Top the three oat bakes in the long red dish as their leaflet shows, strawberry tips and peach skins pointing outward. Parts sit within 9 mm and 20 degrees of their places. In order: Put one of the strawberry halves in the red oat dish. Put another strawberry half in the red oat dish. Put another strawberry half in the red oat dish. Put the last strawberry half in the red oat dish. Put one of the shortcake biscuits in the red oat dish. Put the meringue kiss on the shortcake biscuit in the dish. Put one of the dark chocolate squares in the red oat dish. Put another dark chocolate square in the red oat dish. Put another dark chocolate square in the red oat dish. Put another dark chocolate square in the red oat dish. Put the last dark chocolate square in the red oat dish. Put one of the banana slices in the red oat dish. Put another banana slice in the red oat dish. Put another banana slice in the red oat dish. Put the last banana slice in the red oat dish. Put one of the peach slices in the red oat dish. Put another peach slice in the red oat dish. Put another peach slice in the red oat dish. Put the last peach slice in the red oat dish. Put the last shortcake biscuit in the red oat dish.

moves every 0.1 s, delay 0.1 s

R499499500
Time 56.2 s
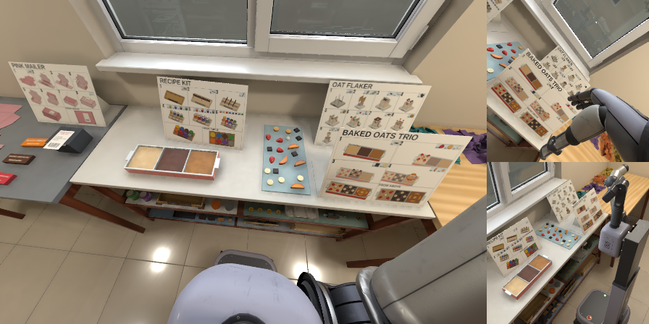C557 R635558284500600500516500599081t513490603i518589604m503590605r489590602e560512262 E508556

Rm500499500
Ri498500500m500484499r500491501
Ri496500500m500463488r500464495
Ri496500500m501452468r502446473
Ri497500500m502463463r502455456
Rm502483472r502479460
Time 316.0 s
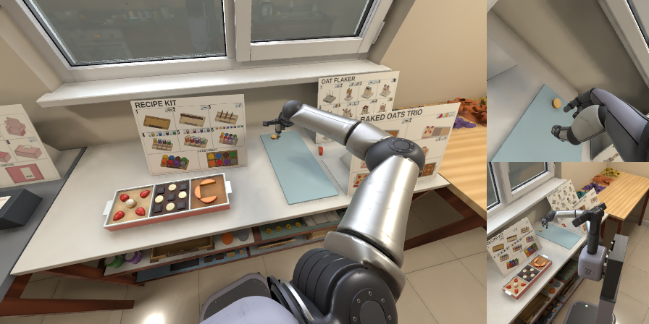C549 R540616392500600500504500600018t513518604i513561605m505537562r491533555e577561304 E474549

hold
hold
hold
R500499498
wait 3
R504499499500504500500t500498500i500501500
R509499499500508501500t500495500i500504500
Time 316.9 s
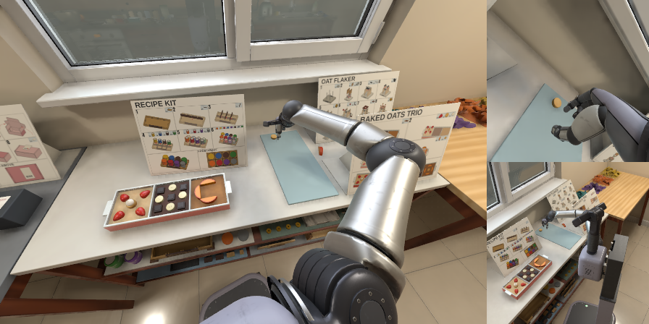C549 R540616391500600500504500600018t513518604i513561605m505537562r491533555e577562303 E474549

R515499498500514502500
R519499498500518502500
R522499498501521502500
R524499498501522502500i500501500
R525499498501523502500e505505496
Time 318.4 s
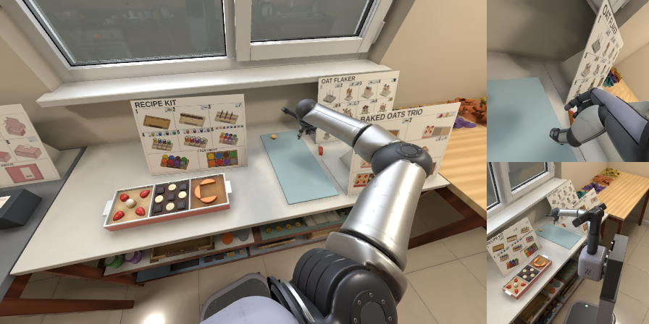C549 R570616389494599509584500554025t513513604i513566605m505537562r491533555e580563301 E474549

R524502497503523501500
R524503498503523500500
R524504498503524500500
R523505498502524500500
R523507497502523500500
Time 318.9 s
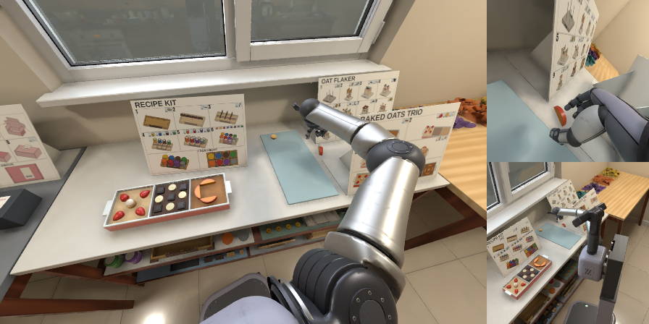C549 R581618389497599515598500521025t513513604i513566605m505537562r491533555e578563303 E474549

R522509497503523500500
R522512497503523500500
R519514498503521500500
R516515498502519499500
R510514498502515499500
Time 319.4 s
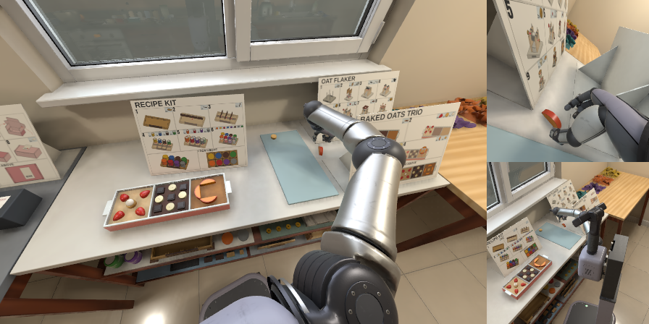C549 R590623388502598519599500487025t513513604i513566605m505537562r491533555e573564307 E474549

R505512499502511499500
R502508499501506500500
hold
R500500499500501500500
hold
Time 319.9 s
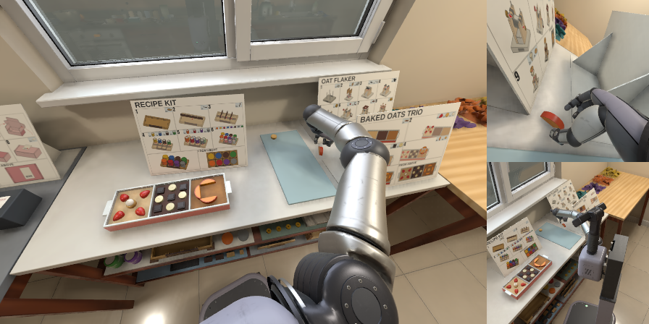C549 R593627388505598520597500474025t513513604i513566605m505537562r491533555e568567310 E474549

hold
R499503499
R500508499500501500500
R500513498e498509503
R500515499e498512502
R500513499e498509501
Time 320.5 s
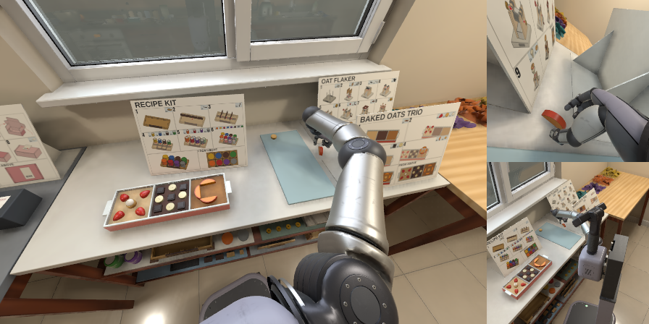C549 R593630388506598520596500473025t513513604i513566605m505537562r491533555e568569311 E474549

R499511499
R498507499
R497505499
R497501500
R496498500
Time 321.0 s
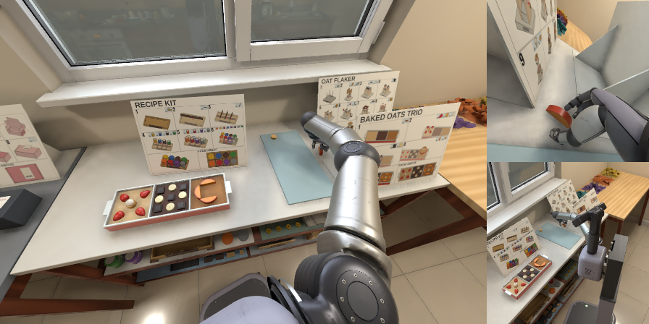C549 R593635388506598520596500473025t513513604i513566605m505537562r491533555e567571312 E474549

R495496501
R494494501
R493494501
R492494500
R492495500
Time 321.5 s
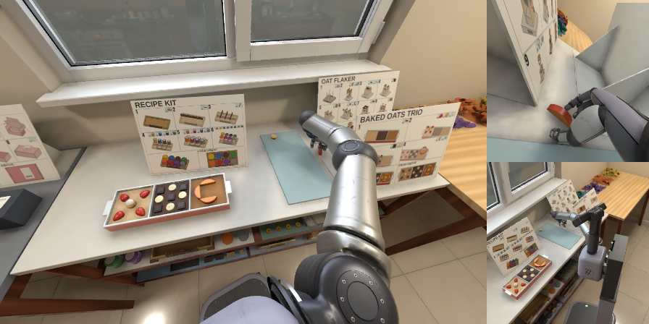C549 R591634388506598520596500473025t513513604i513566605m505537562r491533555e566571312 E474549

R492496501
R492496501
R492497501
R494496501
R496494500
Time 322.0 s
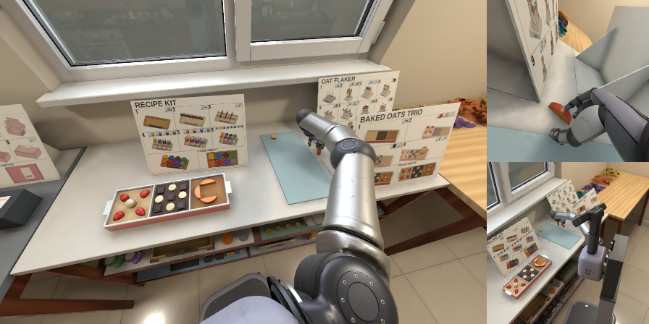C549 R587633389506598520596500473025t513513604i513566605m505537562r491533555e564570313 E474549

R500492499
R503491498
R506492497
R506493497
hold
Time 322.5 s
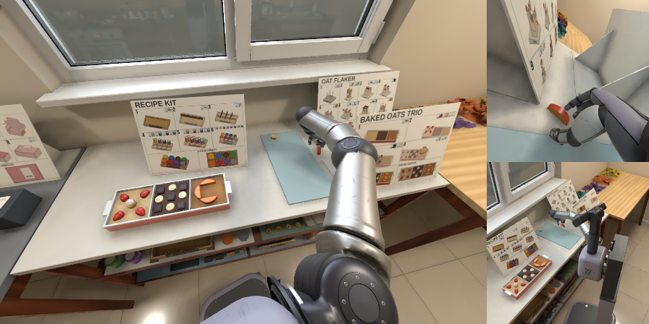C549 R588630389506598520596500473025t513513604i513566605m505537562r491533555e565569313 E474549

R502497498
hold
hold
hold
R505499498500501500500t500504500i500496500
R511501497500503500500t500505500i500495500
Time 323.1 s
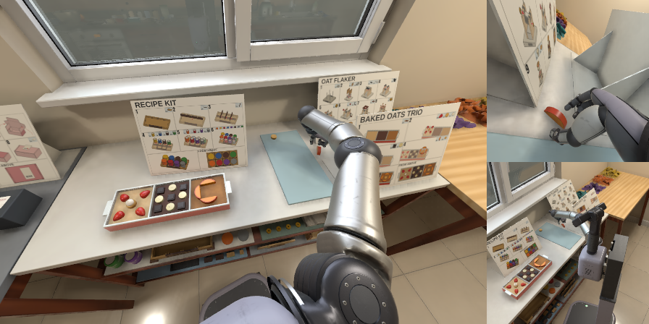C549 R589629389506598520596500473025t513513604i513566605m505537562r491533555e566569312 E474549

R513507497i500495500
R510512498501503500500t500504500i500496500
R504516498i500496499m500500499r500500499
R501515498i500498500m500499500r500501500
R500510498t500502500i500497500
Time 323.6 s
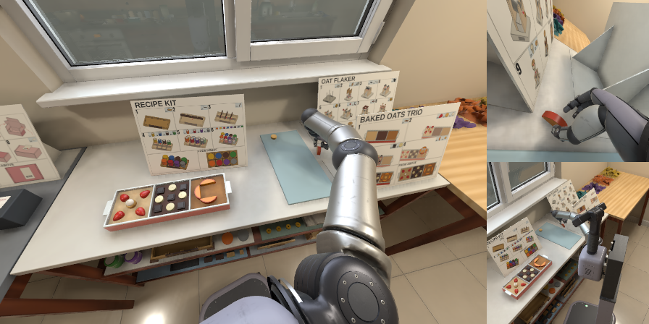C549 R593633388506598520595500469017t513519604i513560605m505537562r491533555e565571312 E474549

R500504499t500506499i500493499m500500498r500500498
Rt500502500i500498500m500501500r500499500
Rt500499500i500502500r500500501
Rm500500502
Rt500502500i500497500r500500501
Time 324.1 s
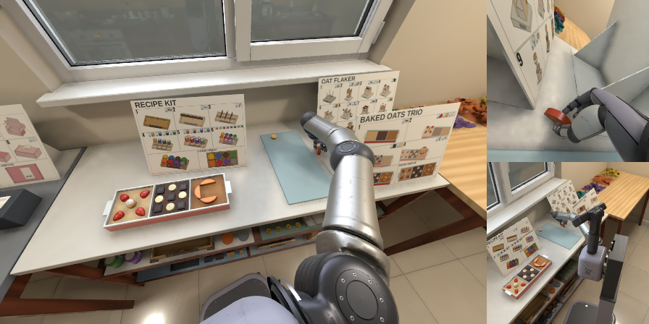C549 R593636388506598520595500469012t513522604i513556605m505537561r491533555e565572313 E474549

Rt500504500i500496500
R500499499499500500500
Rt500504500i500496500
Ri500496500
Rt500503500i500496500
